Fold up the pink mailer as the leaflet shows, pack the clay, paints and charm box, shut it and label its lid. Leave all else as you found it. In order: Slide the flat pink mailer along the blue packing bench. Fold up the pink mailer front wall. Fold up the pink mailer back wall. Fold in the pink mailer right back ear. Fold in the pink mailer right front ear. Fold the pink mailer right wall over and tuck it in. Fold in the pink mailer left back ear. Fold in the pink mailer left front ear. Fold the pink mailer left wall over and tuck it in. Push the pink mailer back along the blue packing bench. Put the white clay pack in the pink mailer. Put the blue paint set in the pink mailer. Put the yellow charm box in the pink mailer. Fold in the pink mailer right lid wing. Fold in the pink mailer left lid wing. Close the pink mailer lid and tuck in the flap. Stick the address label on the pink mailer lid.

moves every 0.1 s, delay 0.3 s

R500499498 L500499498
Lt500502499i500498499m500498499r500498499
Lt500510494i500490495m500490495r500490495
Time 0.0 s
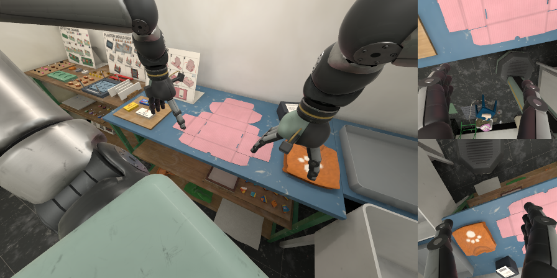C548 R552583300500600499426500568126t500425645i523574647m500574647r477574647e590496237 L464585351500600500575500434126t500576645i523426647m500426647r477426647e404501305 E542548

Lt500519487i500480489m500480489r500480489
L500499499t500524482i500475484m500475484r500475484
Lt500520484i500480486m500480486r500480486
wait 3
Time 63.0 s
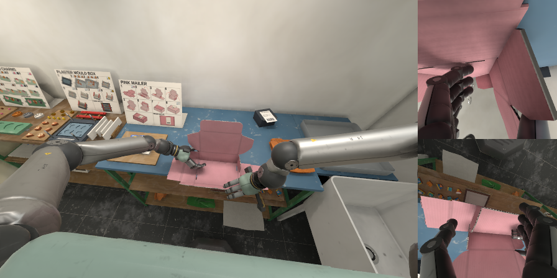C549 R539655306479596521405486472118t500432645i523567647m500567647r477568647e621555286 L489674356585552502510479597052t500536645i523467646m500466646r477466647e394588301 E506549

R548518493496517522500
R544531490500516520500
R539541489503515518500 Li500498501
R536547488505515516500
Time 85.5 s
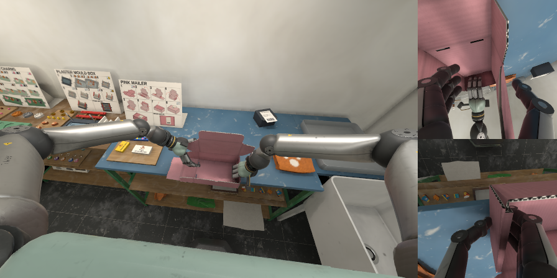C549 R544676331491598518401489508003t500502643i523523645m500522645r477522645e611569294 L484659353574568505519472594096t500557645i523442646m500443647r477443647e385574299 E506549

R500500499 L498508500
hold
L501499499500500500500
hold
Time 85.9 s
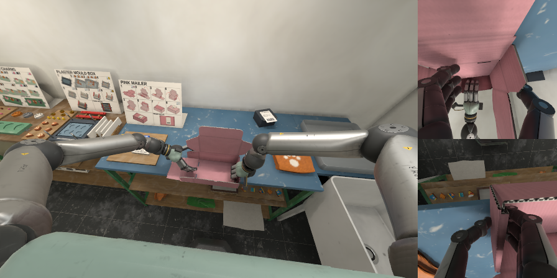C549 R544676330497598518401496510003t500501643i523523645m500522645r477522645e606568297 L478672354582557504509481598098t500558645i523442646m500443647r477443647e386583296 E506549

Rt500523485r500482493
hold
L493494500
L477484503
L464476505
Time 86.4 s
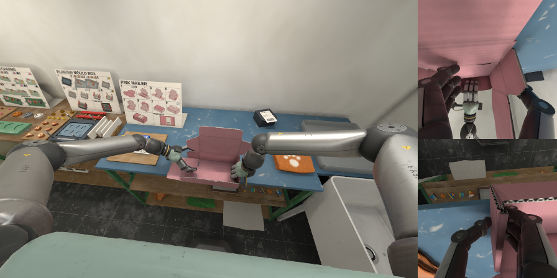C549 R544676331498598518401496510003t500501643i523523645m500522645r477521645e606568297 L478672354582557504508481598098t500558645i523442646m500443647r477443647e387583296 E506549

Rm500484494r500481493 L460473505
L466473496500501500500
Rt500522486 L477472481501503502500
L491472467503505503500
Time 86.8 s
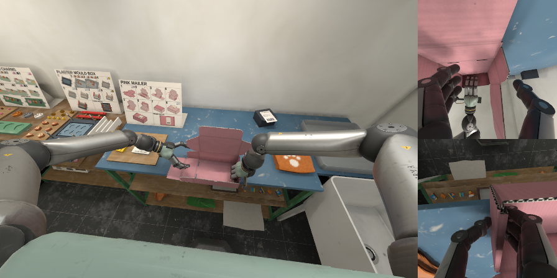C549 R543676331498598518401496510003t500501643i523523645m500522645r477521645e606568297 L467665356582557504508481598098t500558645i523442646m500443647r477443647e382579293 E506549

L504474459505507504500
L519478462507512507500
L537485475511518512500
L553491485514523515500e528490540
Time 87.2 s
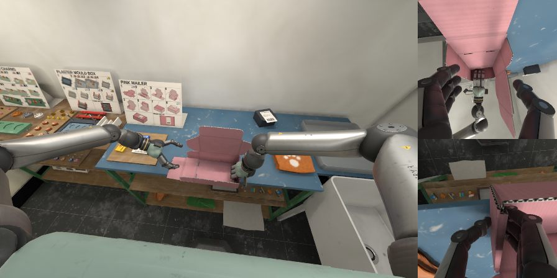C549 R544676331498598518401496510003t500501643i523523645m500522645r477521645e606568297 L459653346580560502513478597098t500558645i523442646m500443647r477443647e372570285 E506549

L560495490515524516500e541488552
Rt500521487i500486495m500484494r500481492 L559497491515523516500
L558498492514522514500
L556502495511517511500
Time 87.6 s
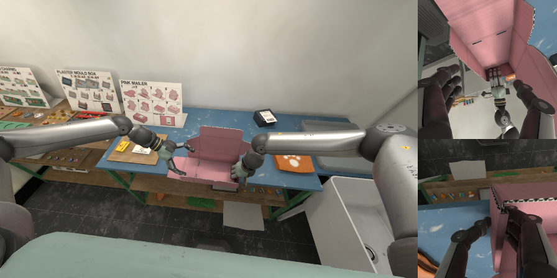C549 R544676331498598518401496510003t500501644i523523645m500522645r477521645e606569297 L476648337568573493544468584098t500558645i523442646m500443647r477443647e375565290 E506549

L557509499508511508500
L554515503504506505500
L548519506502503502500
L541522507e544512513
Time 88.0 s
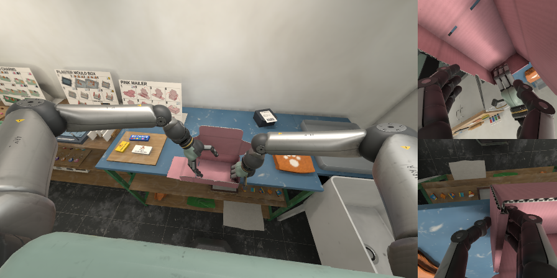C549 R543676331498598518401496510003t500501644i523522645m500522645r477521645e606568297 L501649334550586491572465561098t500558645i523442646m500443647r477443647e397561310 E506549

L532524506
Rt500520488m500483493 L522521504
L510511502
hold
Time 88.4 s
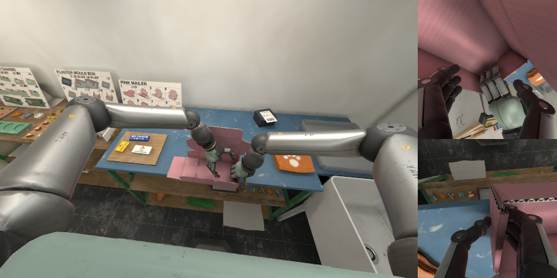C549 R543676330498598518401496510003t500501644i523523645m500522645r477521645e605568297 L521658337547588490575466557098t500558645i523442646m500443647r477443647e420565320 E506549

hold
hold
hold
hold
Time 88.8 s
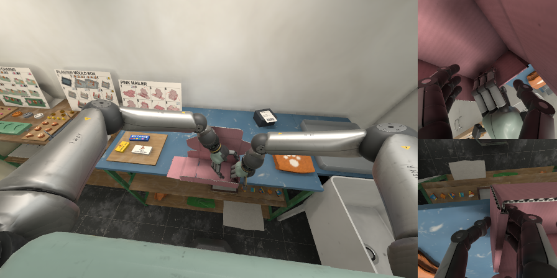C549 R543676330498598518401496510003t500500644i523522645m500521645r477520645e605568297 L525662338547588491575466557098t500558645i523442646m500443647r477443647e427569321 E506549

L499499500
hold
L499499499
Rr500481491
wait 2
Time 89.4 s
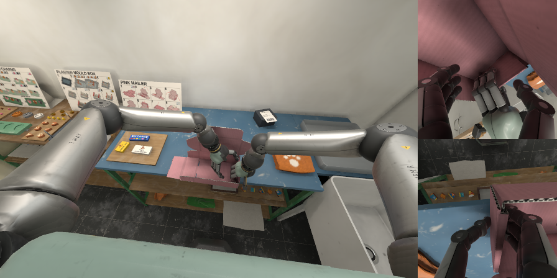C549 R543676330498598518401496510003t500500644i523522645m500521645r477520645e605568297 L525662338547588491575466557098t500558645i523442646m500443647r477443647e426568321 E506549

L505503501501499498500
L511507502501499497500
L509510501501499498500
L503510500
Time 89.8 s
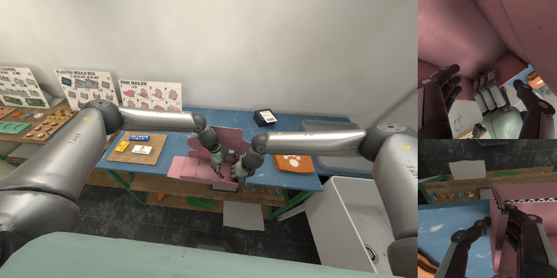C549 R543676330498598518401496510003t500500644i523522645m500521645r477520644e605568297 L525662338547588491575466557098t500558645i523442646m500443647r477443647e426568321 E506549

L500509499
L499508499
L498509499500500500500
L497511499
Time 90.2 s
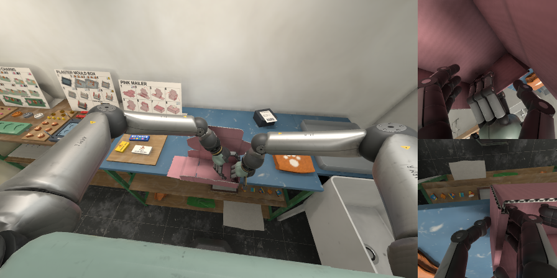C549 R543676330498598518401496510003t500500644i523522645m500521645r477520644e605568297 L528667339549587493573463557098t500558645i523442646m500443647r477443647e428572320 E506549

hold
L497508500
Lt500494502
Lt500493502
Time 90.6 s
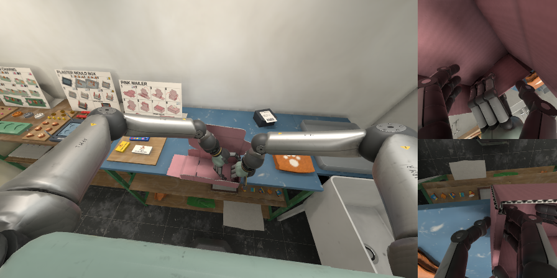C549 R544676331498598518401496510003t500500644i523522645m500521644r477520644e606569298 L528668340552585494573460556102t500563644i523442646m500443647r477443647e428574320 E506549

Lt500492502
Lt500491503
Rt500517491i500489496m500487495r500485494 Lt500490503
Rt500507497i500496499m500495499r500494498 Lt500489503
Rt500499500i500501500m500501500r500501500 L497507500t500488503
Lt500488502
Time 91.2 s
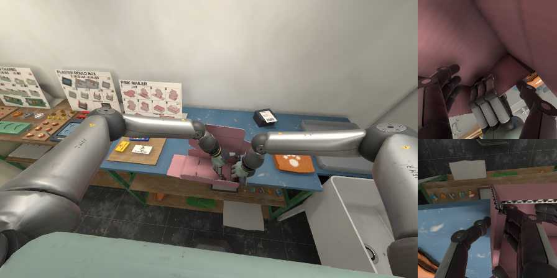C549 R544676331498598518401496510003t500500644i523522645m500521644r477520644e606569298 L528668340552585494572459556103t500564644i523442646m500443647r477443647e427574320 E506549

Rt500499500 Lt500487502
Rt500499500i500501500m500500499r500500499 Lt500487502
Rt500498500i500502500m500502500r500502500 Lt500487502
Rt500498499 Lt500486502
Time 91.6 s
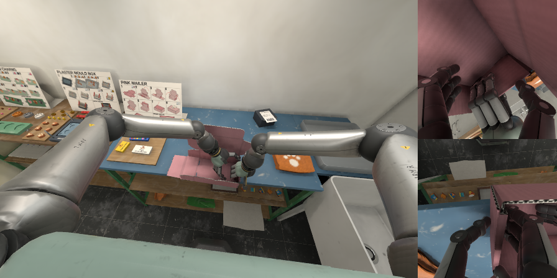C549 R544676331498598518401496510007t500498645i523524645m500523645r477522645e606569298 L528668340553585495572459556102t500562645i523442646m500443647r477443647e426574320 E506549

hold
Lt500486502
Ri500499500 Lt500485502
hold
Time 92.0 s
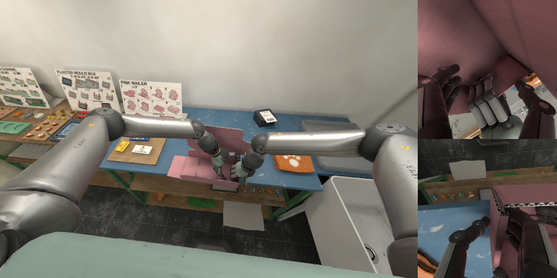C549 R543676331498598518401496510010t500497644i523526645m500525645r477523645e606569298 L528668340553585495572459556101t500561645i523442646m500443647r477443647e426574320 E506549

Ri500498500
Ri500498500m500499500r500499500 L497509499t500485502
Rm500498500r500498500 L496510498
Rr500497500 L496512498t500484502
Ri500498500m500497500r500497500 L496514498
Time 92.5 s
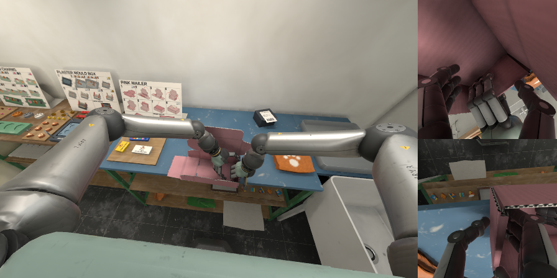C549 R543676331498598518401496510011t500496644i523526645m500525645r477524645e605569298 L528668340553585495572459556100t500561645i523442646m500443647r477443647e426574320 E506549

Ri500499500 L496515498
L496516499t500483502
Rr500498499 Lt500482501
Rr500498499
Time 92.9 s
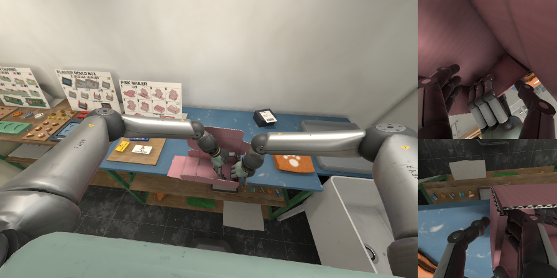C549 R543676331498598518401496510009t500496644i523524645m500523645r477522645e606569298 L528668340554584495572458556100t500561645i523442646m500443647r477443647e426575320 E506549

Lt500481501
Ri500498499m500498499r500498499
Rr500497499 Lt500480502
Ri500497499 L495514498
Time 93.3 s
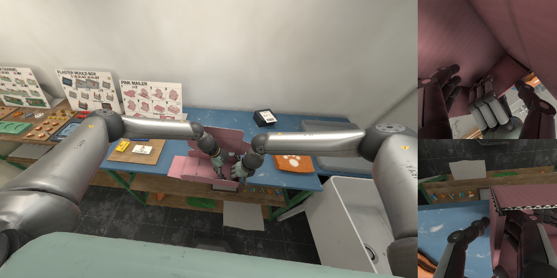C549 R544676331498598518401496510008t500496644i523524645m500522645r477521645e606569298 L528669341554584496571457555101t500561644i523442646m500443647r477443647e426575320 E506549

Ri500497500 Lt500480502
L496510498t500479502
L497505498
Ri500497500 L499499498t500479502
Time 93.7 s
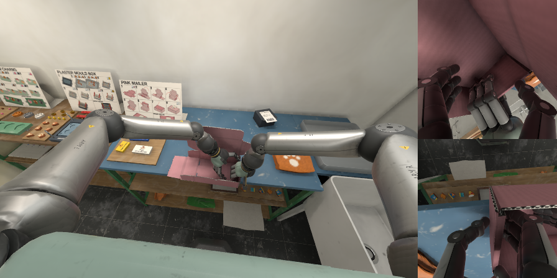C549 R543676331498598518401496510008t500496644i523523645m500522645r477521644e606569298 L528669341554584496571456555100t500561644i523442646m500443647r477443647e425575320 E506549

L500495497t500480502
Rm500498500 L499491496
Rm500499500 L499486497t500491501
Rt500501500i500498499 L497484499t500508499
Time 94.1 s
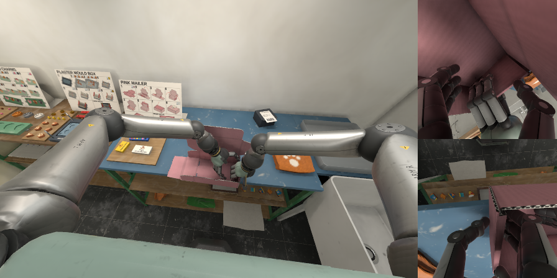C549 R543676331498598518401496510008t500496644i523522645m500522644r477520644e605569297 L528668340553585495572459556096t500557645i523442646m500443647r477443647e426574320 E506549

Rt500502500i500498499m500501500 L495485499t500515499
Rr500498500 L495491499t500515498
hold
Rt500503500m500499500 L499499499
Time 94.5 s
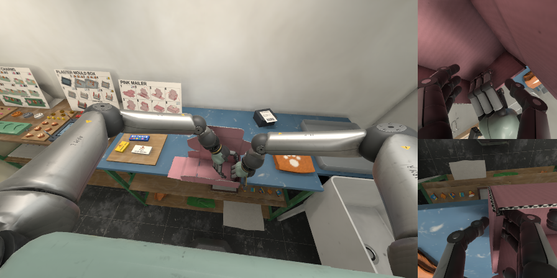C549 R543676330498598518401496510008t500495644i523521645m500521644r477519644e605568297 L527663339550586493573462557083t500543647i523442646m500443647r477443647e426570320 E506549

Rm500498500
Rt500500501i500502501m500503502r500504502 Lt500502500
Rt500499500i500503501m500500502
Rm500499502r500504502
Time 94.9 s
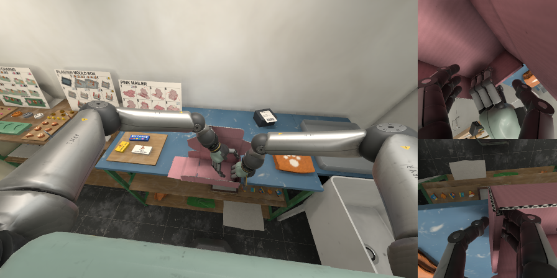C549 R543676330498598518401496510008t500495645i523521645m500521644r477519644e605568297 L526661339550586493573463557097t500557645i523442646m500443647r477443647e425569320 E506549

Rm500497501
Rm500496500
Rt500501500i500501501m500499500
Rt500505498i500499500m500499499r500498499
Rt500508497i500497500m500497499r500496499
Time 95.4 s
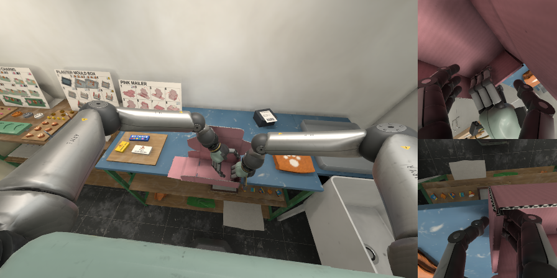C549 R543676330498598518401496510008t500494645i523524646m500521647r477523647e605568297 L526661339550586493573463557099t500559645i523442646m500443647r477443647e425569320 E506549

Rt500509496i500496499m500496499r500495499
Rt500507496m500495498
Ri500496499m500493498
R500499497500499500500t500506497
R500499495
R500499493500498500500 L500499499
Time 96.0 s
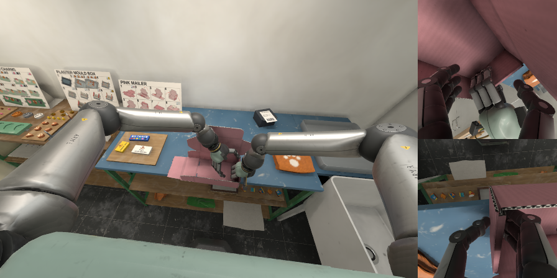C549 R543676330498598518401496510005t500498644i523522646m500521646r477521646e605569297 L526661339550587493573463557099t500559645i523442646m500443647r477443647e425569320 E506549

R499500493500497499500
R500500495
hold
hold
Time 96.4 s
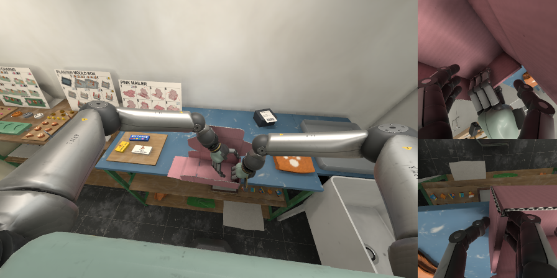C549 R543676329497598518400496508005t500497644i523522646m500520646r477520646e606569296 L526661339550587493573463557099t500559645i523442646m500443647r477443647e425569320 E506549

hold
Rt500504499i500498500m500497500 L484484492500499500500t500496500i500504500m500503500r500502500
R499499499t500501500i500499500m500499500r500499500 L467470485499497500500t500493500i500507500m500506500r500506500
R498499499500500500500t500499500i500501500m500501500r500501500 L457471485497489501500t500490500i500510500m500509500r500509500
L453481487493481503500t500490500i500511500m500511500r500511500e458488485
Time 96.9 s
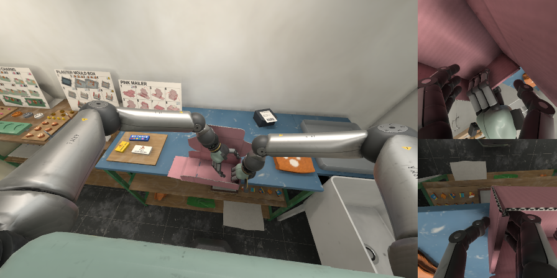C549 R543676328498598518400497507005t500497644i523523646m500520646r477519646e606569297 L526661339550587493573463557099t500559645i523442646m500443647r477443647e425569320 E506549

R497499499t500499500i500501500m500501500r500502500 L452489492490473503500t500492500i500512500m500512500r500511500
R495497500t500499500i500502500m500501500r500502500 L450494495489468503500t500494500i500512500m500512500r500511500
R496483501498500501500t500495499i500505500m500504500r500505500 L448499498488471501500t500495500i500512500m500512500r500511500
R499467501495501501500t500486499i500508500m500508500r500509500e502479502 L447502500488476498500t500494500i500512500m500512500r500512500
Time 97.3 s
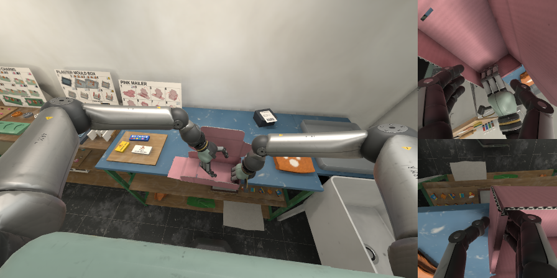C549 R543676328498598518400497507008t500496645i523524646m500521647r477520646e606569297 L509650334549587497563467570083t500551645i523451646m500451647r477451647e407563315 E506549

R499460501494501501500t500479500i500511500m500511500r500512501e502475502 L447505502489483494500t500492500i500512500m500512500r500512500
R495463502494501501500t500477501i500512500m500512500r500513501e496479504 L448507504490489492500t500491500i500505500m500505500r500510500
R485469507493501500500i500508500e483482511 L452510508491492491500t500490500i500505500m500505500r500505500
R474476512493501498500t500490500i500504500m500504500r500504500 L459512514492494493500t500489500m500503500r500504500
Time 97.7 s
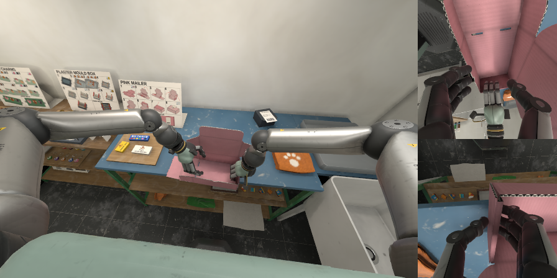C549 R542669328497599515400496508015t500492644i523528647m500525647r477524646e606564297 L487649333548588502527483595063t500545645i523465646m500465647r477463647e387563302 E506549

R465485515494500497500i500501500m500501500r500500499 L468518526492496497500t500497500i500502500
R465497515495500497500i500498500m500498500r500498500 L478520535493498501500t500487497i500508498m500509498r500509498
R476519510r500498500 L490514524496499502500t500498500i500501500m500501500r500501500
R489534504499500500500i500497500m500497500r500497500 Lt500495500r500499500
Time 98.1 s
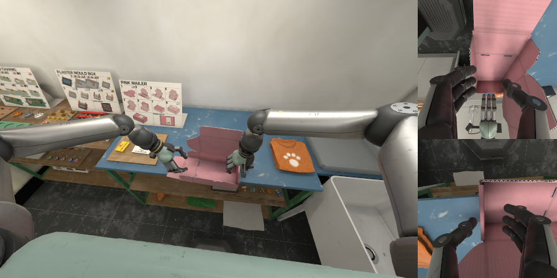C549 R536656332497600505401496510047t500471645i523538647m500536647r477536647e600556302 L466653337558581498513493599046t500536645i523472646m500472647r477472647e375565290 E506549

R497525499i500497500m500497500r500497500 Lt500499501i500497501
Ri500497500m500496500r500497500
Ri500496500r500497500
R501500499m500497500r500497500
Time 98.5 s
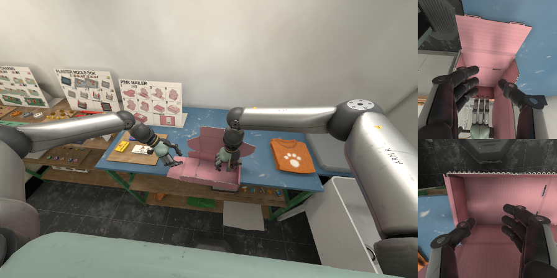C549 R525662336500600500400500510047t500469645i523537647m500534647r477534647e586561306 L460659346558581494510500599036t500529645i523475646m500476646r477476646e380567293 E506549

Ri500496500
hold
R502499499i500497500
R502499499 L502499498
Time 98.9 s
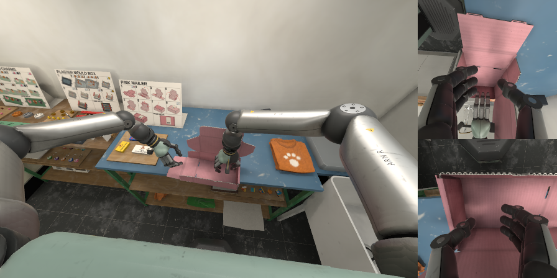C549 R524664336500600500400500510044t500469645i523533647m500531647r477531647e585562308 L460659347558582494510500599036t500528645i523474646m500474647r477474647e379567294 E506549

hold
hold
hold
R498503500t500496500i500503500m500503500r500504500 L501507513500502500500
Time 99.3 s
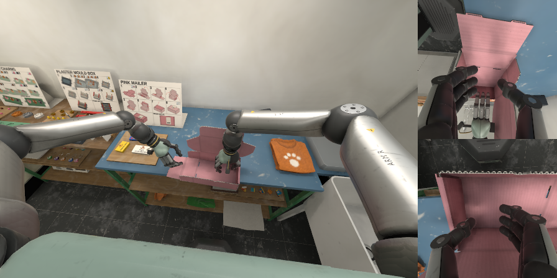C549 R525664336500600500400500510043t500469645i523530647m500530647r477529647e585562307 L460659346557582494510500599036t500528645i523474646m500474647r477474647e379567294 E506549

R496507502t500493500i500507500m500507500r500507500 L502515526500503501500
R498509502t500490500i500510500m500510500r500510500 L502519532500504501500e532506527
R500509500t500488500i500512500m500512500r500511500 L503518531500504500500e534506527
R501508499t500490500r500509500 L510513523500503500500
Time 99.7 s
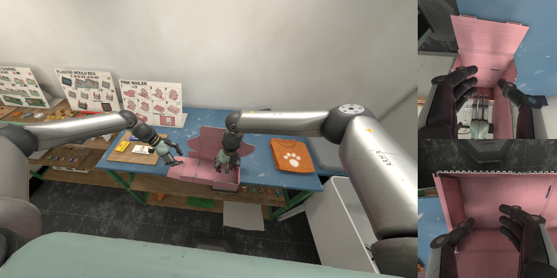C549 R524665337500600500400500510045t500468645i523531647m500531647r477531647e584563308 L460661351557582493512500599036t500528645i523474646m500474647r477474647e381567296 E506549

R500508498i500506500m500506500r500506500 L517509513
R500508498 L526504505
R501509498e495503501 L529500498
R501509499 L519498491501498500500
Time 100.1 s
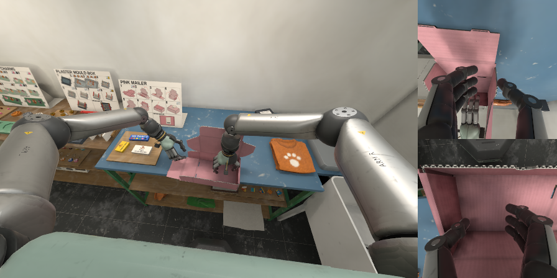C549 R524669337500600500400500510067t500457645i523542647m500542647r477542647e583565307 L463669362557582489517501598036t500528645i523474646m500474647r477474647e394570306 E506549

R501509499 L505498484501496500500
R500509498 L496498482500495500500
R500508499t500499500 L496498483500496500500
R501508499 L499499490
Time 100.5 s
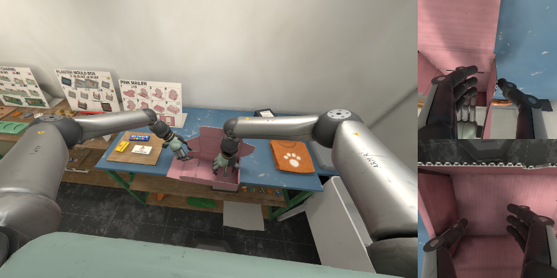C549 R523674337500600500400500510071t500455645i523544647m500544647r477544647e581567307 L471670361557582491515500599036t500528645i523474646m500474647r477474647e398572309 E506549

R501509499
R501511499
R501511499 L501499499
R502511499
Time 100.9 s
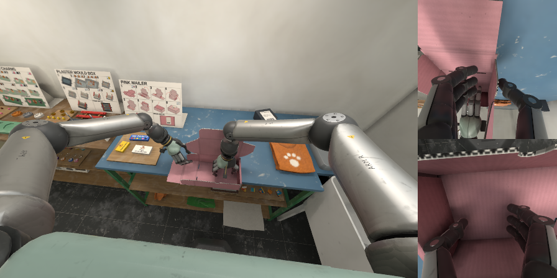C549 R524678337500600500400500510072t500454645i523544647m500544647r477544647e581569308 L471669356557582494511500599036t500528645i523474646m500474647r477474647e392573305 E506549

Rr500501500
hold
Ri500502500m500502500
Rt500501501r500502500
